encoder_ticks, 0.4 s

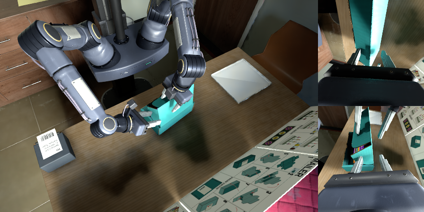R joints 19 45 12 82 31 64 51, 540 -126 156, 0 84 -54, 98 12 18, 49. L joints -34 54 -17 62 9 76 -63, 527 -43 188, -16 -19 -97, 98 10 -18, 63. Torso joints 491. Base. Camera 865 -319 847, -44 30 -85, 53 85 2
2268,2563,2188,2983,2404,2778,2625,49,1665,2667,1857,2756,2154,2918,1334,63,491,0,0,2048

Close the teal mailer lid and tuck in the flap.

2243,2559,2195,3020,2416,2735,2635,15,1666,2668,1858,2758,2154,2912,1332,62,491,0,0,2048
